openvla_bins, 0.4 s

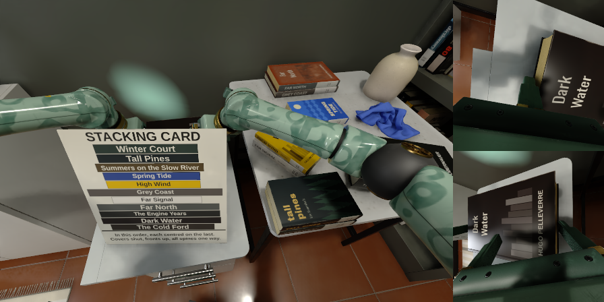R -61 -45 586, -47 22 86, 87 -4 49, 110. L -274 -16 600, 13 39 91, 98 -20 -6, 0. Base. Head 9 52. Camera 1190, 0 -62 -78

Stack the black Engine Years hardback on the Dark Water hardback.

143 126 129 128 128 128 255 114 130 126 128 128 128 0 128 128 128 128 128
